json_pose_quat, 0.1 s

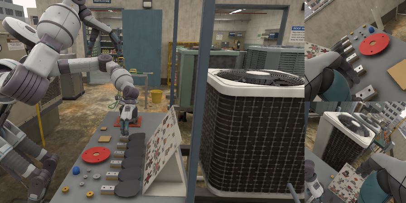R 619 -273 564, 0 0 -100, 100 0 0, 119, tips 21 -14 152, 30 130 154, 6 130 155. L 713 -161 69, 0 0 -100, 12 99 0, 33, tips 21 -32 153, 34 -85 154, 9 -85 154. Base. Camera 752 -1294 637, 10 94 -31, 99 -10 2
{"right": {"position": [0.619, -0.273, 0.564], "rotation": [0.000, 0.707, 0.707, 0.002], "gripper": 0.119, "thumb": [0.021, -0.014, 0.152], "index": [0.030, 0.130, 0.154], "middle": [0.006, 0.130, 0.155]}, "left": {"position": [0.713, -0.161, 0.069], "rotation": [0.001, 0.062, 0.998, -0.002], "gripper": 0.033, "thumb": [0.021, -0.032, 0.153], "index": [0.034, -0.085, 0.154], "middle": [0.009, -0.085, 0.154]}, "base": [0.000, 0.000, 0.000]}

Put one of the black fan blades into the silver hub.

{"left": {"position": [0.713, -0.160, 0.060], "rotation": [0.002, 0.062, 0.998, -0.002], "gripper": 0.032, "middle": [0.009, -0.084, 0.154]}}
